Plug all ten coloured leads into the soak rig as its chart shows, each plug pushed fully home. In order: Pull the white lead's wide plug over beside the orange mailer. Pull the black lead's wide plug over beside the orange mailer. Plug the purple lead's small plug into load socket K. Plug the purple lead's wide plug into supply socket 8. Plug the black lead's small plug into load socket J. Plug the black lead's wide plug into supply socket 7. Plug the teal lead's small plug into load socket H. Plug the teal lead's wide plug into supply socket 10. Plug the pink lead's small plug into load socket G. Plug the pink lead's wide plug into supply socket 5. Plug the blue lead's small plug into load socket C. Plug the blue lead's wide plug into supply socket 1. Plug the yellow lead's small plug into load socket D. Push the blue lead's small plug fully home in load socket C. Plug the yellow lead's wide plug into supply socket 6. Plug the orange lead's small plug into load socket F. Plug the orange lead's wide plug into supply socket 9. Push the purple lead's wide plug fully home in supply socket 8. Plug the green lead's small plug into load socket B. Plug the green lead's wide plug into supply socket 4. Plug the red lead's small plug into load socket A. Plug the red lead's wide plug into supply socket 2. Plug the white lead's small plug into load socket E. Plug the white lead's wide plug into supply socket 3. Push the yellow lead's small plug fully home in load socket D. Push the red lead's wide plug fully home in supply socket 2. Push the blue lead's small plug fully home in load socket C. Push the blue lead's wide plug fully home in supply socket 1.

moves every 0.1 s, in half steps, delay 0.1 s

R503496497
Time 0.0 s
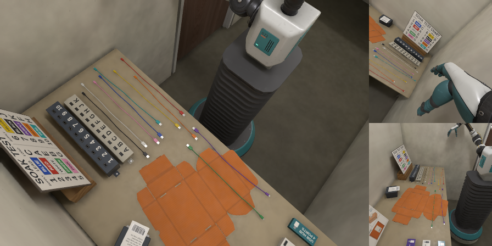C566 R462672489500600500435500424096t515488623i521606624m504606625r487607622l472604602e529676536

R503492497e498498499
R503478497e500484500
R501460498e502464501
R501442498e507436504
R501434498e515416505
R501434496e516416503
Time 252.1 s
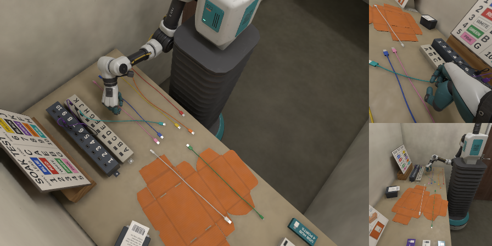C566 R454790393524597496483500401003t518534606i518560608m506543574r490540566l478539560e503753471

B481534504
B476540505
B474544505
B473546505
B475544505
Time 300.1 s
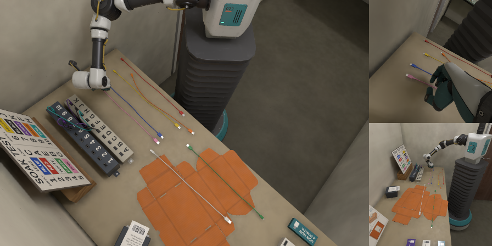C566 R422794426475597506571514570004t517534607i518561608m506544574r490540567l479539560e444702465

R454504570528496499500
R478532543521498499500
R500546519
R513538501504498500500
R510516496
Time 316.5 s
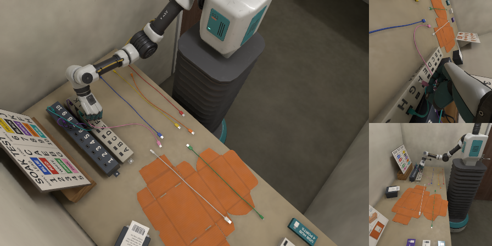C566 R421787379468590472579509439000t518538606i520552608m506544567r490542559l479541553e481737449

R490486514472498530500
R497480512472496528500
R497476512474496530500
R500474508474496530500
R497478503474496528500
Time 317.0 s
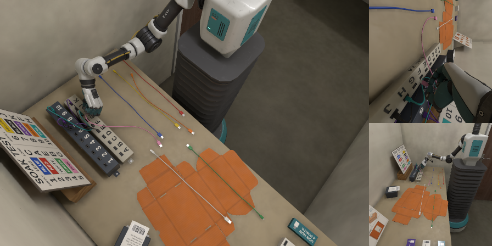C566 R418783381450572452578514439000t518538606i520552608m506544567r490542559l479541553e486745463

R489500487482496520500
R480522474491498510500
R480536472
R488538482
R498526493t500504498i500496497m500500499r500500499
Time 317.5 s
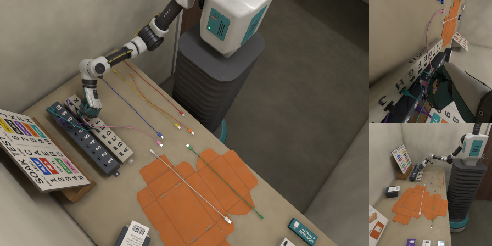C566 R414785378442558443577517439000t518538606i520552608m506544567r490542559l479541553e487745465

Rt500503499i500497498
hold
Rm500500501r500500501
hold
hold
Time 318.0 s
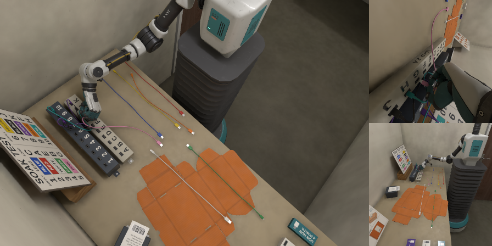C566 R414788377442558443577517438000t517538606i519552608m506544566r490542559l479541553e486745463

R501500496499510510500
R501504494501520519500
R504508493502528523500
R501506494502528523500t501504498i501496498m500500499r500500499
R501504494500520516500t501505498m500501498r500500498l500500499
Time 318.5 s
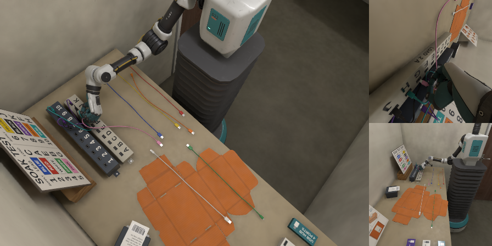C566 R413789376429552452567525430000t517538606i519552608m506544567r490542560l479541553e492748462

R500502494t501506497i501495497r500501498
R500502494t501505498m500501498r500501498l500501498
R500502494t500503498i500497498l500501499
R502500492498500500500m500500501r500500501l500500501
R503500495
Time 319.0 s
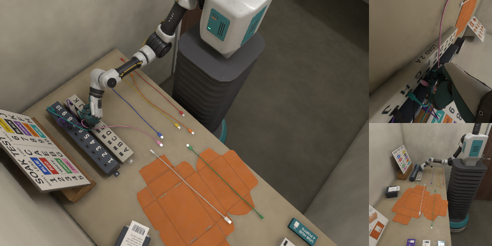C566 R412791375424548456561529426000t517538606i519552608m506545564r490543557l478542552e497749460

R505498495499500498500m500499502r500499502l501499502
hold
hold
R502498500
hold
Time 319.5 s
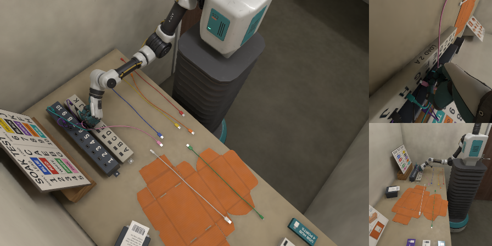C566 R413791374424549456561527426000t517538606i519552608m507544566r490542559l479541554e496749459

hold
hold
hold
R501496502
hold
hold
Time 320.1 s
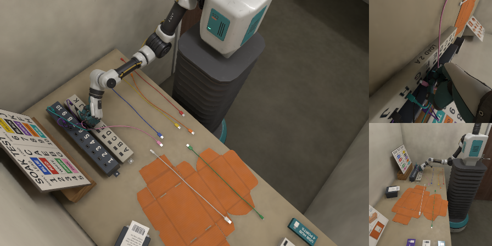C566 R412791374424549456561527426000t517538606i519552608m507544566r490542559l479541554e496749459

hold
R507498504492498508500
R511498507484496514500
R510498509482496514500
R506496508486496507500i501496498
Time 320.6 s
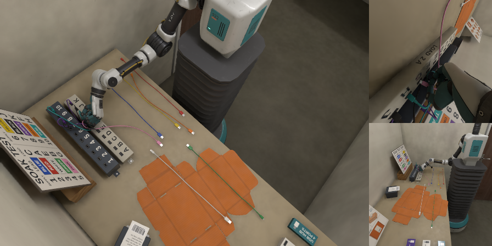C566 R413791375423542452561526425000t517538606i519552608m507544566r490542559l479541554e497750462

R504498507486492497500t501505498i501495497m500500499r499500499l500500499
R502500507486488488500m500501498r499501498l500501499
R500500508486490482500t501506497i501494496l500501498
R498500510483494479500m500501498r500501498
R498502516474494479500t502507497i502493496r500501498
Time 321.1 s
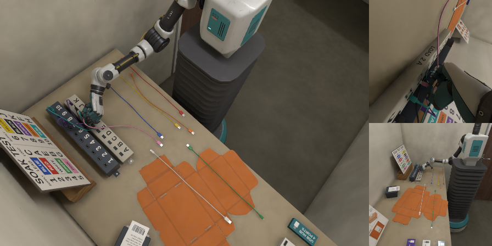C566 R414790376428540443566514426000t517538606i519553608m507545564r490542558l478541552e494749467

R499504520470492482500l500500499
R500504516476494488500m500500499
hold
hold
R501506504
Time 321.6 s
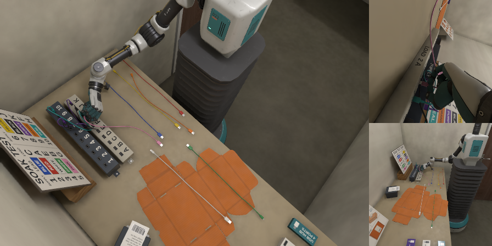C566 R413790378434537434569494428000t518539606i522554609m507545563r490543556l478541551e487746473

hold
hold
R500512506t502508496i500488492
R500516508t502510494i500487490
R502520509i501486490
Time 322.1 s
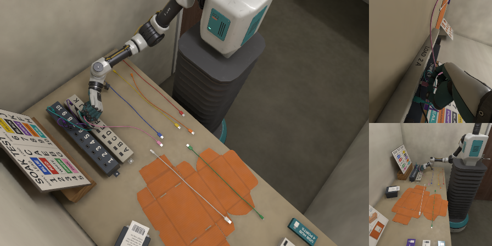C566 R413790378434537434569494428000t517539606i520554609m507545563r490543556l478541551e487746473

R502522507500500500500t503511494i503487491
R502524507
R502526507t502511493
R502524507
R502526509
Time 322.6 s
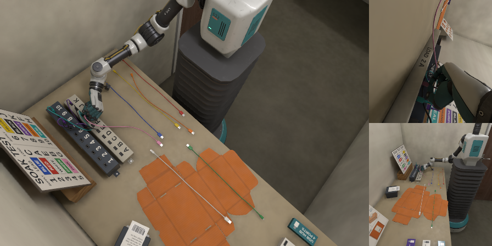C566 R414792379434536433569493428000t517539606i519554609m507545563r490543556l478541551e487746473

hold
hold
hold
R502518507502500500500
R502512507500500500500
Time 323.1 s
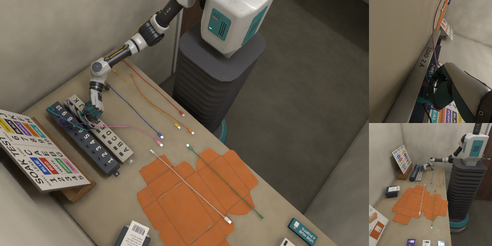C566 R414792379434535433569493428000t517540606i519554609m507545563r490543556l478541551e486746473

R501506504
R501500504
R501498504502500500500t502507496i502491494m500500502r500499502l500499501
Rt501499499i501500497m500499504r501496504l500499503
Rt500494501i499506499m500497508r500498508l501497506
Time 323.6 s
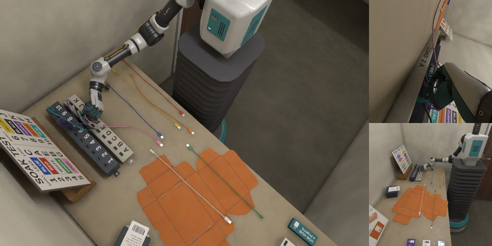C566 R414792379435535433569493428000t517540606i519554609m507545564r490542557l478541552e487746474

Rt500492501i499507499m500499509r500499507l501498507
R504498501i499507500r500500505l501499505
Rt500497500m500500502r500500502
Rm500500502r500500502l500500501
Ri500499500r500500501l500500501
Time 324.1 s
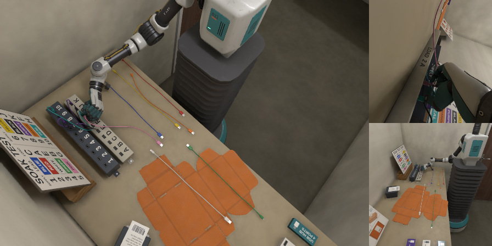C566 R413792380434535433569493428006t517532607i518563608m507543573r490540565l479539559e487746474

R507492504
R512486509
R520476519
R527466525t500505500i501495500
R531450531
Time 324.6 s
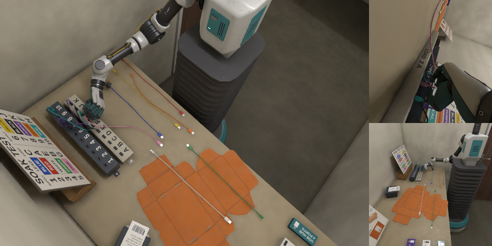C566 R416790382434535433569493428005t517532606i518562608m507543574r490540566l478539560e489747477

R534442529501498496500t500504500i500495500
R537452518506496485500i500495500
R537474507511492474500t500501500i500495500
R536496497515492467500t500501500i501495500
R531508493518492463500t500502500
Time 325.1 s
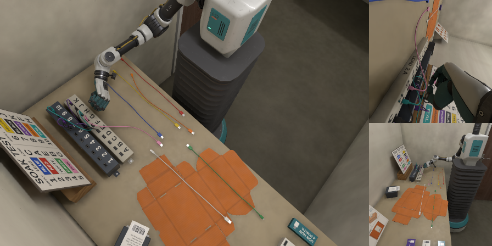C566 R424781387441545433571489430000t517538606i519553608m507543574r490540566l478539560e492748488

R529514493518492463500t500504500
R526516494520494464500t500504500
R527518499522494464500t500505500
R525516500523496465500t500502498i500497498m500500499r500500499l500500499
R526514504523498465500m500500497r500500497l501501498
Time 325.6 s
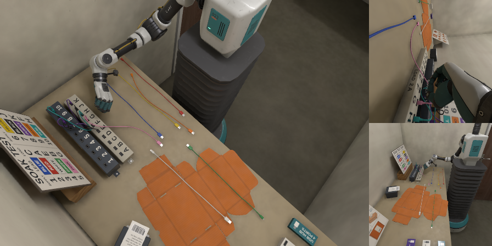C566 R431786386461570439569479431000t517541607i519552609m507543574r490540566l478539560e491748483

R524512504523498465500l501500497
R525510508525500467500m500500497r500500497l501500497
R523508508527500468500m500500497r500501498l500500498
R524506512529502468500r500501498
R522504512529502468500m500501498l500501499
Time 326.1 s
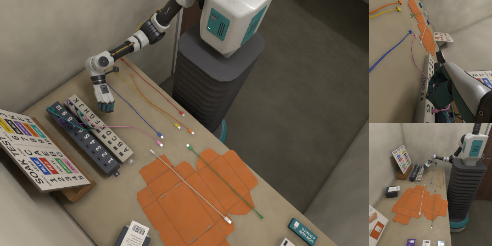C566 R437790389483588455563475427000t517540606i519551608m507543570r490541562l479539556e489747477

R521502514530504471500
R521500514530504472500
R521498516532506473500
R520496518532506473500
R520494518534506473500r500500499
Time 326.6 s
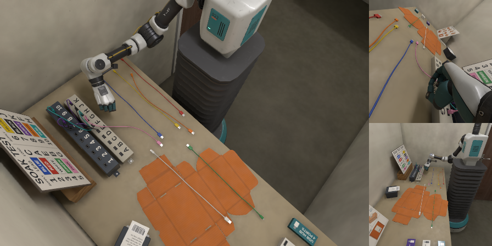C566 R442792393504597478555479419000t517540606i519551608m507544568r490541561l479540555e487746471

R518492517533506475500
R518490519533508477500
R518486519535508478500
R517484521535508478500
R516482519534508480500
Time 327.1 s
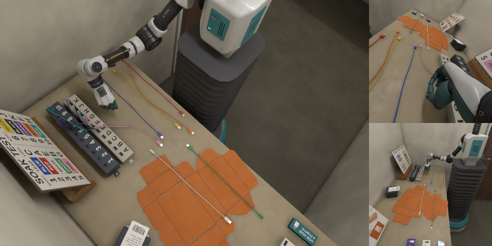C566 R447790398523597503547492412000t517540606i519551608m507544568r490541561l479540555e485744465

R511488513524506488500t501501499i501498499
hold
hold
R502498500
Rt500502499
B499503503
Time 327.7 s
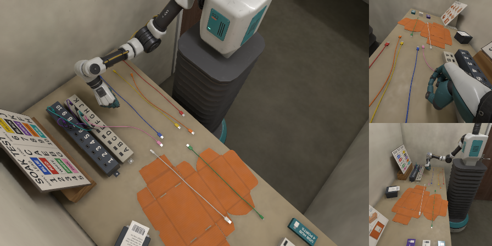C566 R448789401530594515544500410000t518539606i520551608m507544568r490541561l479540555e484743461

B497512510
B493524521
B488536532
B485545540
B484550545
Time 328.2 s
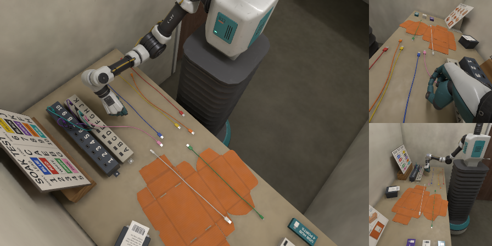C566 R461789389530594517550500413000t518539606i520551608m507544568r490541561l479540555e492743453

B484551546
B485546542
B487539535
B491528525
B495516514
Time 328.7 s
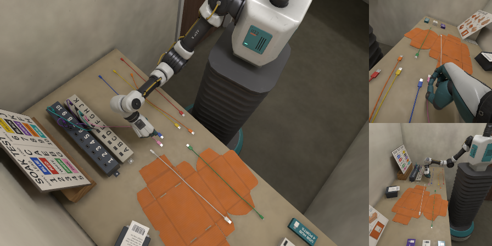C566 R495788366526594521562501421000t518539606i520551608m507544568r490541561l479540555e514743433

hold
hold
hold
hold
hold
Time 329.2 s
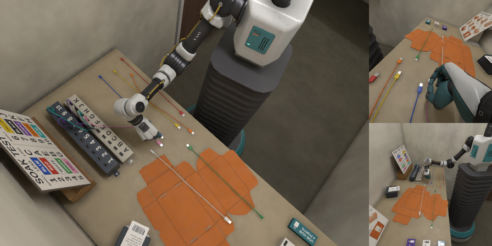C566 R496789364527594521563500422000t518539606i520551608m507544568r490541561l479540555e518743430

hold
hold
hold
hold
hold
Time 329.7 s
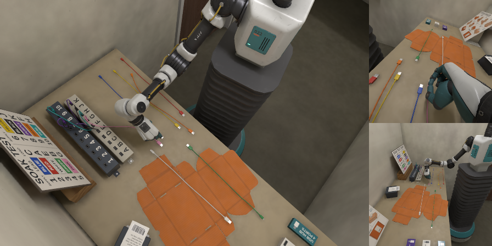C566 R497789364526594522563500422000t518539606i520551608m507544568r490541561l479540555e519743430

hold
R503520504
R503542506
R504558509
R503552508500502500500
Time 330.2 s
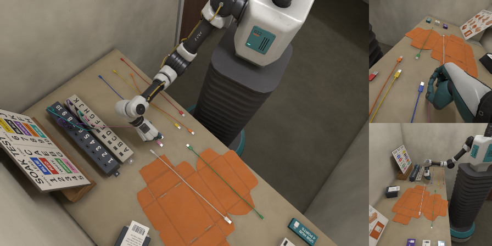C566 R497794365526594522563500422000t518539606i520551608m507544568r490541561l479540555e519743430

R503532508
R503512504
hold
hold
hold
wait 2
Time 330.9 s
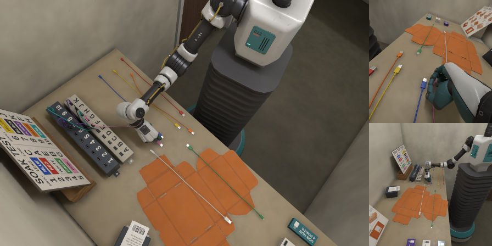C566 R497800365527594521562500422000t518539606i520551608m507544568r490541561l479540555e520744430

R503496499
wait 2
R504512497
R504526493
R504532493500498500500
R502526496
R502518501
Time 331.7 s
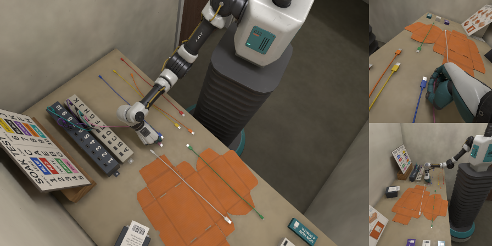C566 R498804364527594522563500422000t518539606i520551608m507544568r490541561l479540555e520743427

R502512501
R497504496
R494504495
R489502490
R486502488
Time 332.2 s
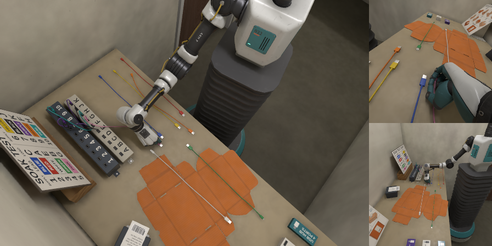C566 R497807364527594521563500422000t518539606i520550607m507544568r490541561l479540555e520742425

R483502485
R485500486i500499499
R488496489
R491494491
R494490495t501505498i501495497
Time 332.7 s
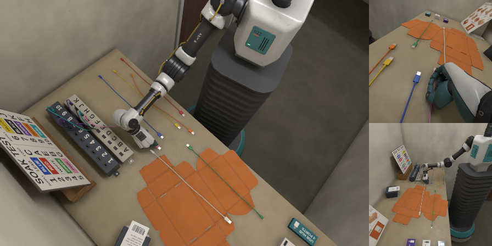C566 R493807361527594522563500422000t518539606i520551608m507544568r490541561l479540555e517737419

R499484497t501510495i501491494m500500499r499501499l500500499
R503472504t501511494i501490493m500500497r499501498l500501498
R507462504500502500500t502511494i501490493r500500498l500500498
R506466501499514502500t501507496i500493495m499500500r500499500l501500500
R506480497498528504500t501499499i500502499m499499505r500500503l501499504
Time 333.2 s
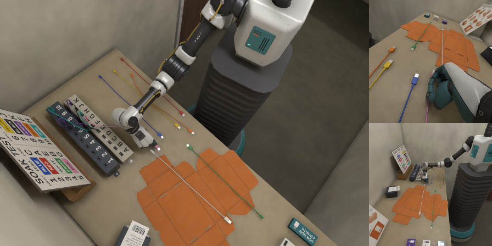C566 R492802360527594521562500422000t517540606i520551608m507544566r490541559l478540553e517738420

R506492497498536504500t500494501i498509500m500500506r500499504l500499504
R507494495498538504500t500492501i496511501m500500506
R507492495498538504500m500500504r500500502l500500502
R507492495498540504500t500498500i499503500r500500502
R507492495498540504500r500500502l500500502
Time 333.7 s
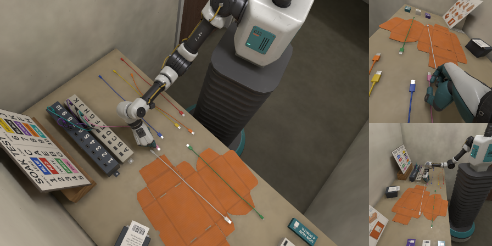C566 R493801359528595512538501407004t517533606i518561608m506544574r490541563l478539558e520744431

R507494495499540506500r500500502
R505492494499538506500r500500502
R507492495499538506500l501500501
R507494495498538504500
R507494495498538504500
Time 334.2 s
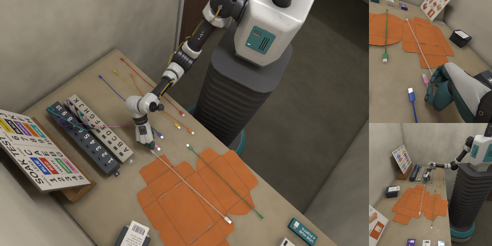C566 R494800357527596503507501400003t517534606i518561607m506543574r490540566l479539560e527750440

R508494493498538504500
R508494493499536506500
R506494497500524504500
hold
hold
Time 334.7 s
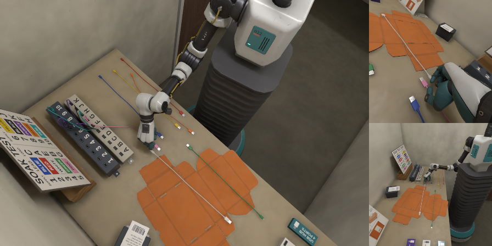C566 R495799355524597495481500402003t517534606i518561607m506543574r490540566l479539560e535753445

R500500500500500500500
hold
R503498499
hold
B499501505
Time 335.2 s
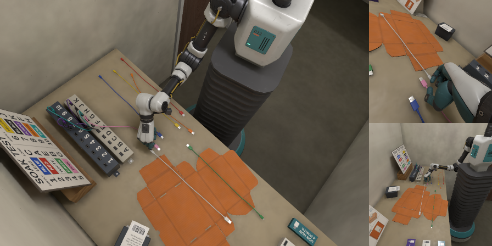C566 R495799355524597495481500402003t517534606i518561607m506543574r490540566l479539560e535753445

B498502518
B495503536
B493504553
B492505563
B492505564
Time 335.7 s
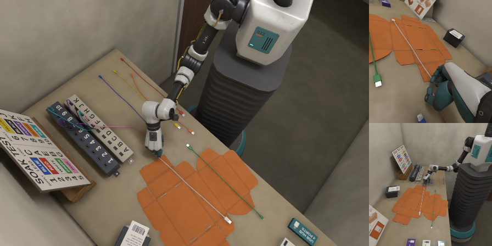C566 R507799345525597498492500400003t517534606i518561607m506543574r490540566l479539560e537753440

B492504558
B494503545
B497502526
hold
hold
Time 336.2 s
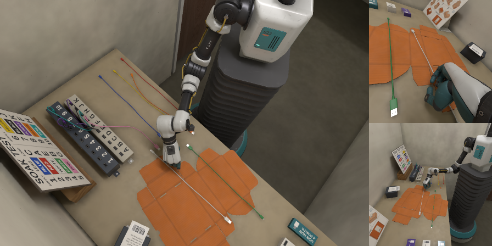C566 R525799334524597501508500400003t517534606i518561607m506543574r490540566l479539560e540753431

hold
hold
hold
R482498516504512501500
R459498530506526503500
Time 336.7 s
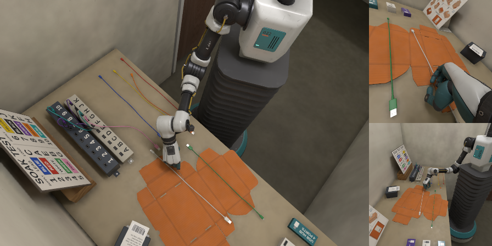C566 R525799334525597501507500400003t517534606i518561607m506543574r490540566l479539560e540753431

R442496542507536504500
R441492543506538503500
R442490545504538501500
R444488543504538501500
R445482542501538501500
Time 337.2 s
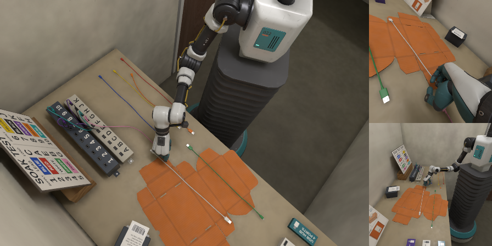C566 R511798343523597499479504402003t517534606i518561607m506543574r490540566l479539560e534753440

R445478542500538503500
R449474540497538503500
R452472540496538502500
R458486534492534500500
R466506528492530500500
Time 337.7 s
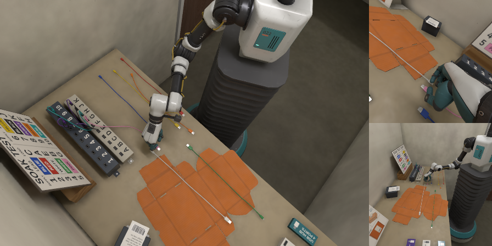C566 R499793353521597491450503413003t517534606i518561607m506543574r490540566l479539560e527750453

R481530518
R493542507499508501500
R501534501
hold
hold
